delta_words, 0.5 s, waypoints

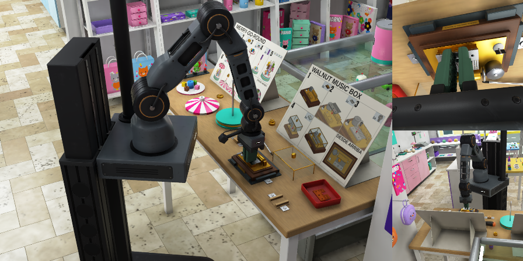R 161 966 1424, 0 100 0, -42 0 91, 8. Base. Camera 1027, -1 51 86, 100 3 0

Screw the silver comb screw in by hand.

R right 1 ccw 7 open 15 B500500500
